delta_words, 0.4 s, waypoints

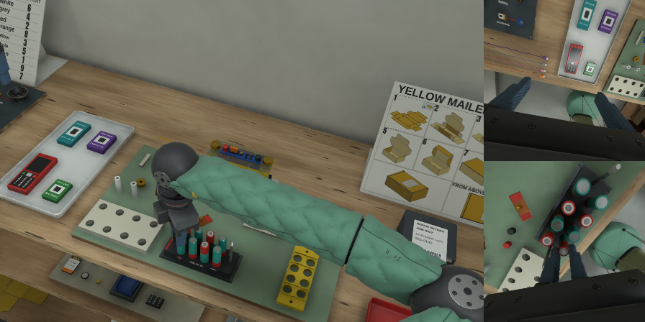R -77 799 597, 0 100 0, 46 0 -89, 16. L -515 577 841, 0 100 0, 94 0 -33, 110. Camera 1689, 5 69 72, 100 -7 0

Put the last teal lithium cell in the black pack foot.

R down 1 tipaway 0 open 15 L right 0
